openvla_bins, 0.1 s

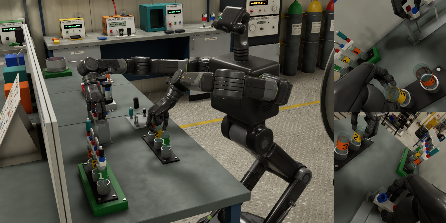R -292 18 1615, 3 93 36, 37 33 -87, 25, tips 16 28 125, 24 69 125, 6 67 126, -10 41 66, -21 39 60. L -37 69 1527, 2 93 37, 93 -16 33, 29, tips 14 -22 125, 25 -67 126, 6 -65 125, -10 -43 56, -22 -42 51. Base. Camera 706, -3 -93 -36

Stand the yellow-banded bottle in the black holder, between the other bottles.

128 128 128 128 128 128 44 128 129 128 128 127 128 128 127 128 128 128 128 128 128 128 128 119 125 128 128 128 120 128 132 127 127 123 127 128 123 128 128 130 130 128 127 130 128 128 128
